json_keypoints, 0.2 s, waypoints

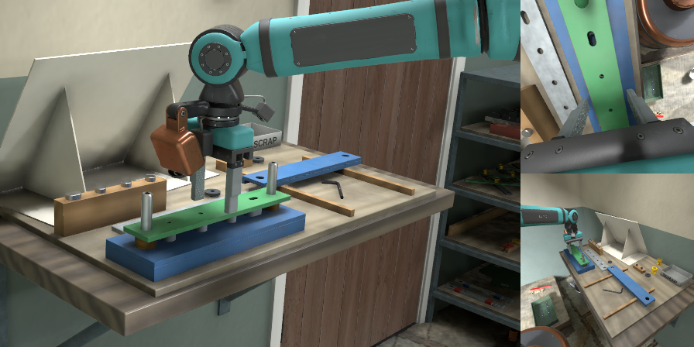R 371 473 87, 0 0 -100, -91 -41 0, 64. Base. Camera -734 896 493, 87 -39 -29, -39 -92 7
{"arm": {"points": [371.6, 472.7, 206.5, 409.4, 489.7, 86.4, 332.9, 455.3, 86.7]}, "base": [0.0, 0.0, 0.000]}

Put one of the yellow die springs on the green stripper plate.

{"arm": {"points": [387.7, 456.2, 237.2, 427.5, 473.5, 117.7, 349.1, 443.8, 116.7]}, "base": [-0.1, -0.1, 0.000]}
